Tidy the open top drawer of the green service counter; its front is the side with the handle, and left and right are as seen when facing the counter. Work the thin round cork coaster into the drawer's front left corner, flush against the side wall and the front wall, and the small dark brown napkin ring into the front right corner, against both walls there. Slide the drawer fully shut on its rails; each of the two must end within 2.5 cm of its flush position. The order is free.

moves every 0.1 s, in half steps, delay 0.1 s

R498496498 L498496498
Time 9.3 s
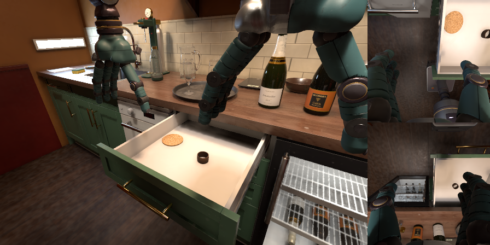C527 R539536322500600500418500557202t500381732i537616735m500616735r463616735e492384243 L440557413500600499582499443202t500620732i537383734m500383734r463383734e378401348

Lt500487506i500507503m500507503r500507503
Lt500440517i500522509m500522509r500522509
Lt500389511i500571516m500571516r500571516
Lt500354483i500586512m500586512r500586512
Lt500373462i500577502m500577502r500577502
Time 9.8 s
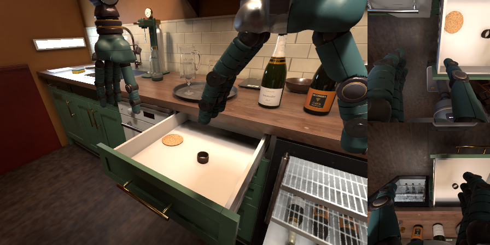C527 R539536323500600500418500557202t500381732i537616735m500616735r463616735e491384244 L439557413500600499582499443087t500544749i537429749m500429749r463429749e378401348

Li500541498m500541498r500541498
Lt500459474i500514498m500522497r500514498
Lt500470480i500504499m500526498r500504499
Lt500473481m500525498
R492502510 Lt500475481m500532497
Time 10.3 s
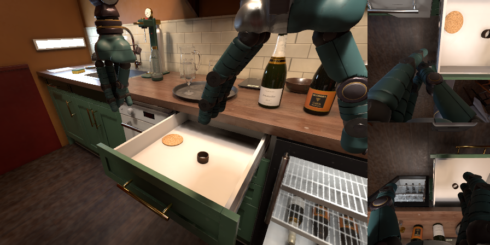C527 R539536323500600500418500557202t500381732i537616735m500616735r463616735e491384244 L439557413500600499582499443000t500471731i537485749m500450753r463485749e378401348

R481512528502500502500 Lt500472479
R467522550503500505500 Lt500470476m500522499
R457530568506500507500 Lt500468474m500522498
R453534579507500507500 Lm500520499
R449536580507500507500 Lt500469474m500519499
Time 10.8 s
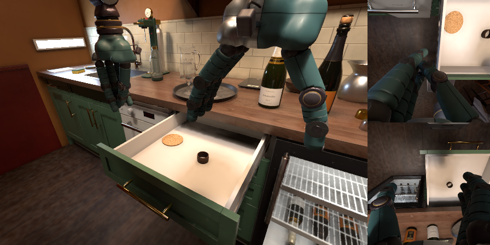C527 R532542335495600502418495557202t500381732i537616735m500616735r463616735e493388250 L440557413500600499582499443000t500477733i537486748m500455753r463486748e378401348

R450536582508498509500 Lt500469474m500517499
R448538582508498509500 Lt500474477m500527498
R449538580508500509500 Lt500473476m500527498
R449538580510500508500 Lm500527498
R452536582509500506500 Lt500470474
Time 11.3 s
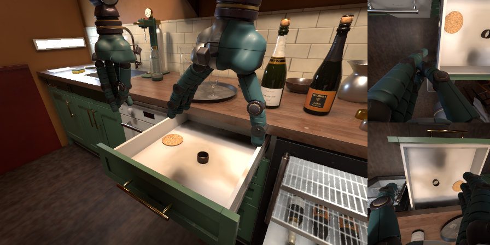C527 R518553358487599507419486557202t500381732i537616735m500616735r463616735e495400265 L439557413500600499582499443000t500474729i537486748m500452753r463486748e378401348

R452536582509500506500 Lt500469473m500516499
R451538580510500508500 Lt500470475m500526498
R451538580510500508500 Lt500470475m500517499
R455538577512500508500 Lm500527498
R454534575512500508500e495560546 Lt500469474m500517499
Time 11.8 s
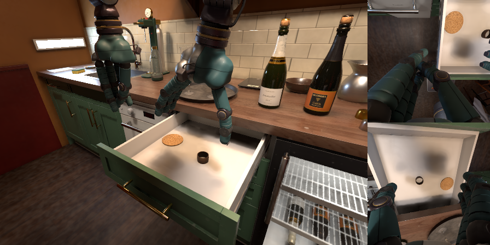C527 R504565381480597512420476555202t500381732i537616735m500616735r463616735e495415279 L439557413500600499582499443000t500474729i537486748m500451753r463486748e378401348

R461530567509502506500e492558542 Lt500470475m500527498
R465526558509502504500 Lt500469474m500517499
R473522546507500503500 Lt500470475m500527498
R479514535507500503500 Lt500469474m500517499
R485508526507500503500 Lt500470475m500527498
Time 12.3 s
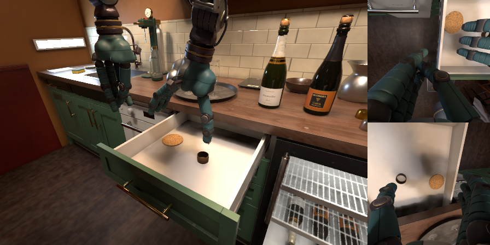C527 R495573398474595516422470554202t500381732i537616735m500616735r463616735e493429290 L439557413501600499582499443000t500474729i537486748m500452753r463486748e378401348

R491506514 Lt500469474m500517499
R495500505 Lt500470475m500527498
R498496500 Lt500469474m500517499
Lt500470475m500527498
Lt500469474m500517499
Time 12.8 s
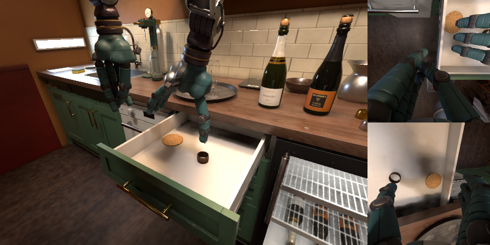C527 R493574401474595518422468554202t500381732i537616735m500616735r463616735e492433292 L439557413500600499582499443000t500473729i537486748m500451753r463486748e378401348

Lt500470475m500527498
Lt500469474m500517499
Lt500470475m500527498
R499494496 Lt500469474m500517499
Lt500470475m500527498
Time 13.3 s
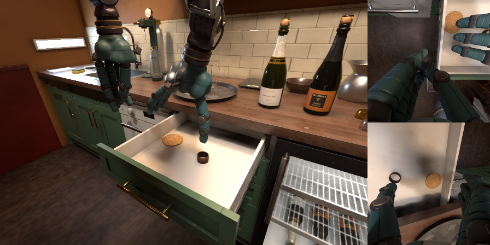C527 R493575401474595518422468554202t500381732i537616735m500616735r463616735e493433292 L439557413500600499582499443000t500473729i537486748m500451753r463486748e378401348

R499494496 Lt500469474m500518499
Lt500470475m500527498
Lt500469474m500518499
R500498498 Lt500470475m500527498
R500518498 Lt500469474m500518499
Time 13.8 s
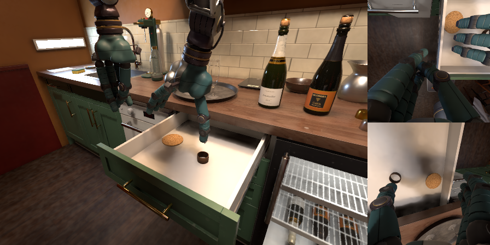C527 R493574401474595518422468554202t500381732i537616735m500616735r463616735e493432291 L439557413500600499582499443000t500473729i537486748m500450753r463486748e378401348

R500542498 Lt500470475m500527498
R500558498500502502500 Lt500469474m500518499
R500560498 Lt500470475m500527498
R500552498 Lt500469474m500518499
R499542496 Lt500470475m500528498
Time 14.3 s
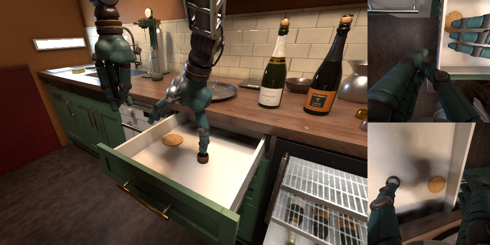C527 R493588401473594518423467554202t500381732i537616735m500616735r463616735e494441294 L439557413500600499582499443000t500473729i537486748m500450753r463486748e378401348

R499526496 Lt500469474m500518499
R499514496 Lt500470475m500527498
R503508483499506496500 L505496497502508500500t500469474m500517499
R507506466497514495500 L512498498504516499500t500470475m500527498
R512502450495520495500 L516498497508524500500t500469474m500518499
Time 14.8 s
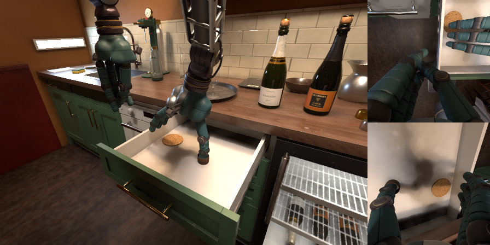C527 R493595399475595518424469557202t500381732i537616735m500616735r463616735e494445295 L440557413501600500580499440000t500473729i537486748m500450753r463486748e378401348

R516504441493524493500 L519496494510532500500t500470475m500528498
R518506439491524494500 L524496495510534500500t500470474m500518499
R516506439489524494500 L524496495510534500500t500470475m500528498
R518506439488524492500 L522498497510534500500t500471475m500518499
R520508437488524492500 L520496498510534500500m500527498
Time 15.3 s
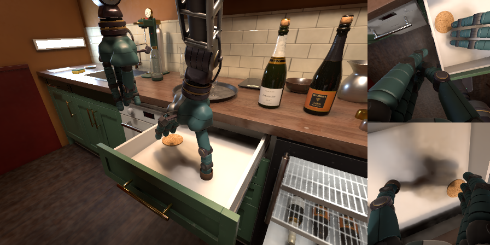C527 R498597384484597517439477575202t500381732i537616735m500616735r463616735e492433292 L446557413502600508558506419000t500473728i537486748m500451753r463486748e379400346

R522506436488524492500 L518498498510534500500m500517499
R523508434488524492500 L520498498512534500500m500528498
R521508434489524494500e470486514 L520498498510534500500m500518499
R523508436489522494500e472490514 L518496498510534500500t500470474m500527498
R519504445491518494500 L518496500510534500500m500517499
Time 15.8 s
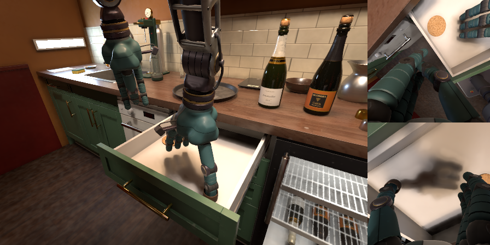C527 R505600366493599511458487590202t500381732i537616735m500616735r463616735e486424292 L452558414506598517529514405000t500473728i537486748m500450753r463486748e380399345

R514504450491514494500 L518498498510534500500m500528498
R510500461 L518498500510532500500t500470475m500518499
R508498468498502498500 L517498503510532498500m500528498
R505498473 L515498501508530498500t500470474m500517499
R503498475 L510498500508526500500t500471475m500528498e493512514
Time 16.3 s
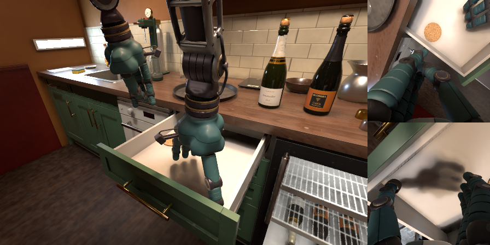C527 R509601355497600508466492594202t500381732i537616735m500616735r463616735e484421292 L457558415513597523497523403000t500473728i537486748m500451753r463486748e380398345

R500496480 L510496500506520499500t500470474m500518499e494512511
R501496485 L508498500504514499500m500528498e498512511
R498498500 L506496501504510499500t500471475m500517499
R495498513t500497499 L504496499502506500500t500470474m500528498
R495498513 Lt500471475m500517499
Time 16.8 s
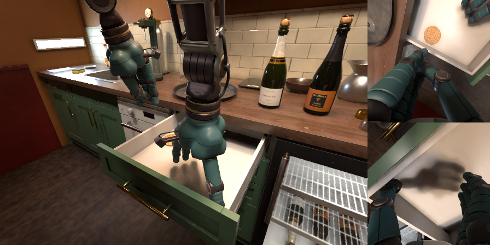C527 R509601352497600507466492594202t500382732i537616735m500616735r463616735e485419290 L459558415517595525482528406000t500473728i537486748m500450753r463486748e378398346

R497496507 L498498498t500470474m500528498
L498498498500500500500t500471475m500517499
R500496498 Lt500470474m500528498
R500494498 L500498498502502500500t500471475m500518499
R500480498 L510508498502508500500t500470474m500528498
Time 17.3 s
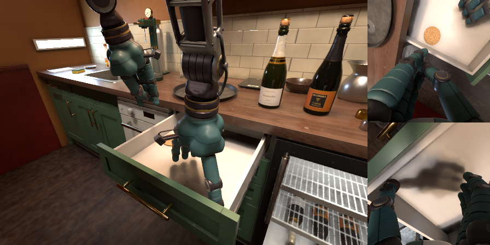C527 R508601354497600507466493594202t500381732i537616735m500616735r463616735e484420292 L460559415517595525481528406000t500473728i537486748m500450753r463486748e377399346

R500460498 L522520499504516499500t500471475m500518499
R500440498 L534534505508524500500t500470474m500528498
R500424498 L544544507510530500500t500471475m500518499
R500408498 L548548506510534500500t500470474m500528498
R503398495 L548548506512534500500t500471475m500518499
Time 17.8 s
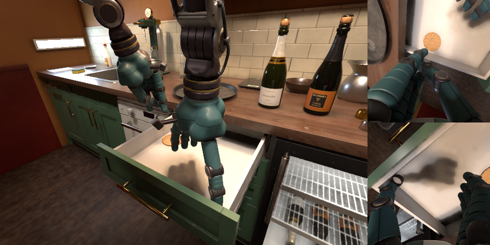C527 R508587354498600508466492594202t500381732i537616735m500616735r463616735e482411287 L468568417521594526462533413000t500473728i537486748m500450753r463486748e382405350

R514396487 L544544505512534498500t500470474m500528498
R530404475 L538538504512534498500t500471475m500518499
R553428460 L530534508512534498500t500470474m500528498
R573452448e531488463 L528532508510532498500t500471475m500518499
R582472442 L529538510508526498500t500470474m500528498
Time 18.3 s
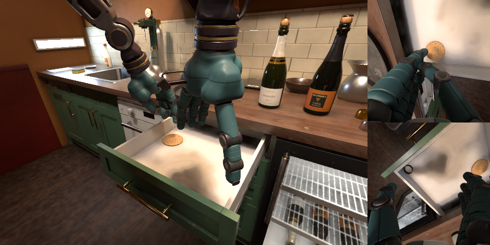C527 R517564348498600508466492594202t500381732i537617735m500617735r463617735e481396274 L479580419530592526437540433000t500473728i537486748m500450753r463486748e386417356

R580482445 L529544512507520496500t500471475m500518499
R571488449 L525544511507516496500t500470474m500528498
R558488455 L517534511505514497500t500471475m500518499
R546488464 L507520507504510497500t500470474m500528498
R533490473 L501510506t500471475m500518499
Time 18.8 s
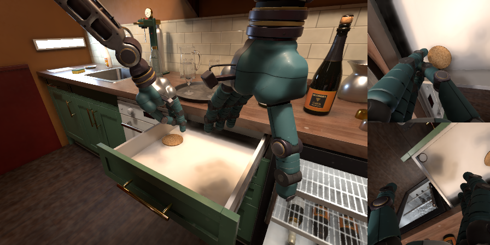C527 R536560334497600508466492594202t500381732i537617735m500617735r463617735e491394263 L486591423535590525427543447000t500473728i537486748m500449753r463486748e387431362

R523494481 L502502500502502498500t500470474m500528498
R514496489 Lt500471475m500518499
R505496495 L498496500502500500500t500470474m500528498
Lt500471475m500518499
Lt500470474m500528498
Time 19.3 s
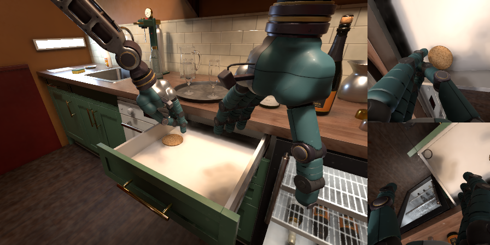C527 R541560331497600507466492594202t500381732i537617735m500617735r463617735e494395260 L487592423536590525426544448000t500473728i537486748m500450753r463486748e388433362

R498496498 Lt500471475m500518499
Lt500470474m500528498
Lt500471475m500518499
L497496496t500470474m500528498
R496496501 L497494496t500471476m500518499
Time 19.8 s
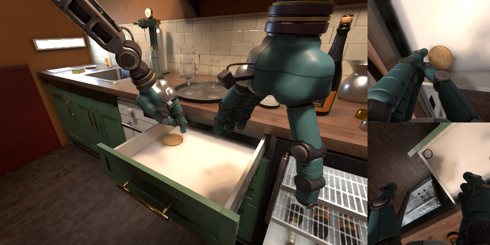C527 R541560331497600507466492594202t500381732i537617735m500617735r463617735e493394260 L487592423536590526427544448000t500473728i537486748m500449753r463486748e388432362

L497494496t500470475m500528498
Lt500471476m500518499
Lt500470475m500533497
L498496498t500471477m500518499
L500502500t500470476m500528498
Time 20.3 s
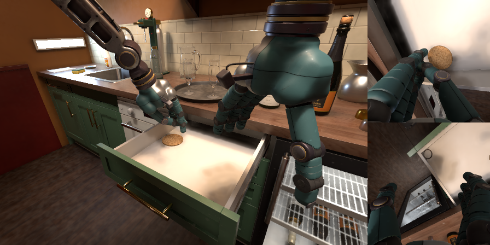C527 R541559331497600507466492594202t500381732i537617735m500617735r463617735e493394260 L486592423536590526427544448000t500473728i537486748m500449753r463486748e388432362

L509516506m500518499
L515530511m500529498e502558520
L517534513500500500500m500518499e504560518
L512532510t500472476m500534497
L507524505t500471476m500518499
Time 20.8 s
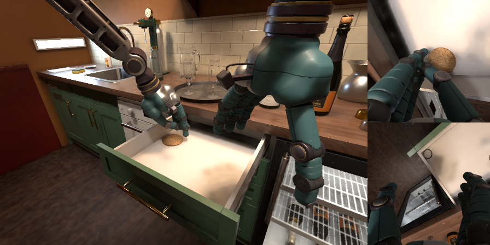C527 R541560331497600507466492594202t500381732i537617735m500617735r463617735e493394260 L489598425535590525426543448000t500473728i537486748m500449753r463486748e389440365

L502516500t500470475m500528498
L500508498t500471476m500518499
L494504493m500528497
L483500485t500470475m500518499
L474496475500502500500t500472477m500529498
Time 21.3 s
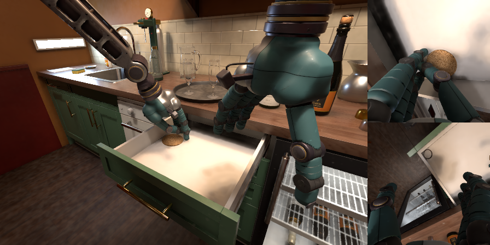C527 R541560331497600507466492594202t500381732i537617735m500617735r463617735e493394260 L490604425536590525426544448000t500473728i537485748m500449753r463486748e391444365

L467494460497506505500m500519499
L464494446496510509500t500471476m500528498
L463494440494512511500t500472477m500518499
L462496436492512512500m500528498
L460496437492512512500t500470475m500521499
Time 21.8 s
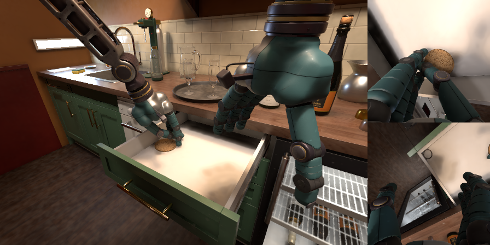C527 R541559331497600507466492594202t500381732i537617735m500617735r463617735e493394260 L481603413533592520421538453000t500473728i537485748m500449753r463486748e389436363

L460496437494512511500t500472477m500531497
L460494437494512511500t500471476m500521499
L462496436492512512500t500470475m500529497e474500512
L463496438492512512500t500472476m500518499e472502512
L461496439492510512500t500471476m500528498e478504511
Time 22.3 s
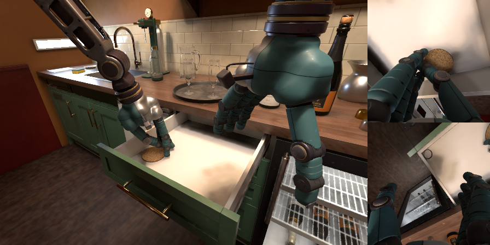C527 R541559331497600507466492594202t500381732i537617735m500617735r463617735e493395260 L470602396526596513413529461000t500473728i537485748m500449753r463485748e386428361

L464496442492510512500m500524498
L468496452494510509500t500472477m500528498
L468498466m500518499
L469498480t500471476m500528498
L471498490t500472478m500518499
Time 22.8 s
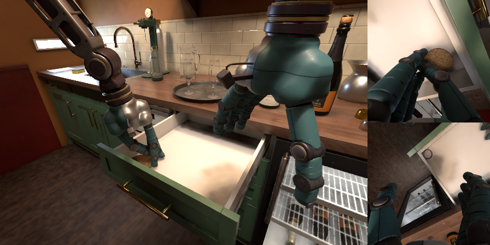C527 R541560331497600507466492594202t500381732i537617735m500617735r463617735e493395260 L461602383520598508408522466000t500473728i537485748m500449753r463485748e383424360

L474498491498500502500m500528497
L480498494t500471478m500518498
Lt500472479m500528496
L508496500i500502500m500519498r500501500
L519496502t500473478m500526497r500502500
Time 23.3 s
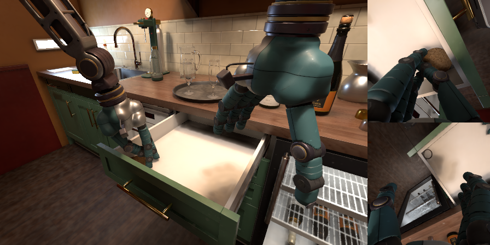C527 R541559331497600507466492594202t500381732i537617735m500617735r463617735e493395260 L457602382520598507408521466000t500469726i537484749m500449753r463484749e382421360

Lt500478481m500528498
Lt500479482
Lt500481483
hold
Lt500477480m500528499
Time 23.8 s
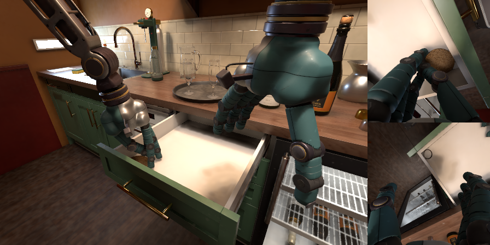C527 R541559331497600507466492594202t500381732i537617735m500617735r463617735e493395260 L459602382519598507408520466000t500467725i537486749m500448752r463486749e382423360

Lt500480482
L502496500t500477480m500527498
Lm500530498
Lt500475480
L500498498t500474479m500531497
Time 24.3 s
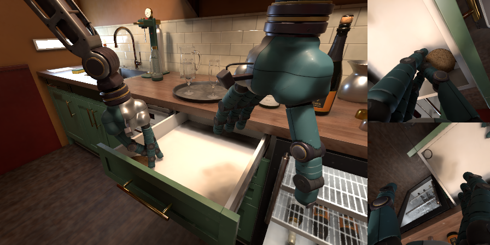C527 R541559331497600507466492594202t500381732i537617735m500617735r463617735e493395260 L460601382519598507408521466000t500470727i537486749m500445753r463486749e382423360

Lt500475480m500531497
L500496498t500474480m500531496
L500478500t500475481m500530496
L504454501t500475480m500527496
L502428502502508502500t500482485m500528497
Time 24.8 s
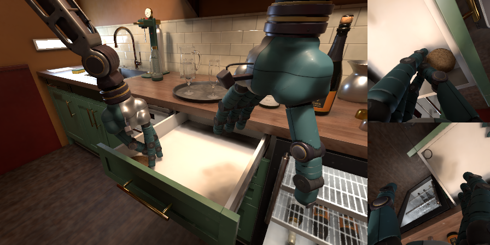C527 R541560331497600507466492594202t500381732i537617735m500617735r463617735e493395260 L460599383520598507408521466000t500465724i537486749m500448752r463486749e382422360

L496414501503518505500t500480483m500529498e449468500
L491402494503522505500t500477479m500530498e442464498
L487398486503522505500t500483484m500529498e447456489
L484410464503524505500t500480482m500529499
L479432439504524507500
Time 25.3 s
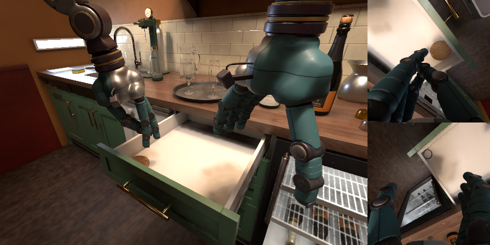C527 R541559331497600507466492594202t500381732i537617735m500617735r463617735e493395260 L459574381518598508403519483000t500465723i537486749m500447752r463486749e370409356

L475460417506526507500t500482484
L474482405506528507500t500480482m500527499
L473496397504526507500t500482485m500529498
L472500395504524507500t500478482m500530497e521478475
L472498394504524507500t500480484r500499500
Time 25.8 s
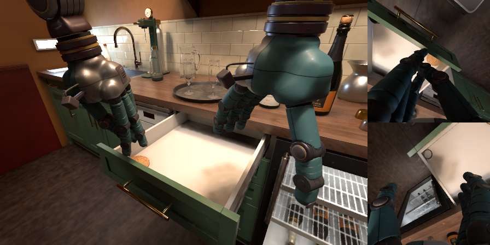C527 R541560331497600507466492594202t500381732i537617735m500617735r463617735e493395260 L452567357515598510401515508000t500467724i537486749m500447752r463486749e369395346

L470500394504524507500t500477481m500526498
L472500395504524507500t500482485m500529498
L473506399504526507500t500481483m500529498
L476528413504528507500t500479482
L479554429504528507500t500476478m500529499
